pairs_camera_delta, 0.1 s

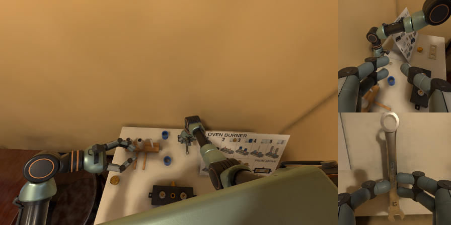R 113 193 922, -5 60 80, -100 -1 -6, 7, tips 0 -14 130, 12 10 131, -12 10 130. L -135 146 494, 83 3 56, 29 83 -48, 18, tips 0 18 145, 12 -17 146, -12 -17 146. Base. Head -13 53. Camera 884, 0 -60 -80

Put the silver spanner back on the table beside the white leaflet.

R: position x=+0 y=+8 z=+11 rotation rx=-0.1 ry=-0.3 rz=-0.4 grip=-7 thumb thumb_x=+0 thumb_y=+18 thumb_z=-14 index index_x=+0 index_y=-13 index_z=-8 middle middle_x=+0 middle_y=-13 middle_z=-7 | L: position x=+0 y=+0 z=+0 grip=-1 thumb thumb_x=+0 thumb_y=+0 thumb_z=+0 index index_x=+0 index_y=+0 index_z=+0 middle middle_x=+0 middle_y=+1 middle_z=+0 | base forward=+0 left=+0 turn_left=+0.0 | head pan=+0.1 tilt=+0.1
